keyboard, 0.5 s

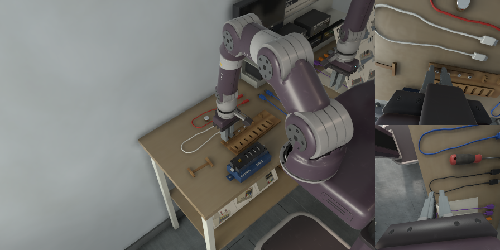R 485 816 920, 0 100 -1, -60 1 80, 12. L 55 906 778, -1 100 0, 78 0 63, 18. Base. Camera 940, -8 73 68, 99 11 0

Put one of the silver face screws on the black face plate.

L> d1 f6
